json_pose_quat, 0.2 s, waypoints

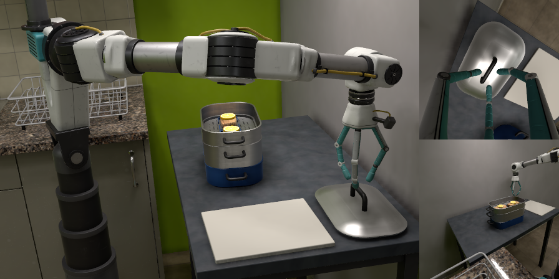R 593 -518 933, -1 0 -100, -93 36 0, 44, tips 0 -28 199, 25 14 200, -25 14 199. Base. Camera -254 -1407 1527, 41 83 -37, 88 -47 -7
{"arm": {"position": [0.593, -0.518, 0.933], "rotation": [0.003, 0.565, -0.825, -0.001], "gripper": 0.044, "thumb": [0.000, -0.028, 0.199], "index": [0.025, 0.014, 0.200], "middle": [-0.025, 0.014, 0.199]}, "base": [0.000, 0.000, 0.000]}

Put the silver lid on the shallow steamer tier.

{"arm": {"position": [0.593, -0.519, 0.930], "rotation": [0.002, 0.565, -0.825, 0.001], "thumb": [0.000, -0.029, 0.200], "index": [0.024, 0.014, 0.200]}}
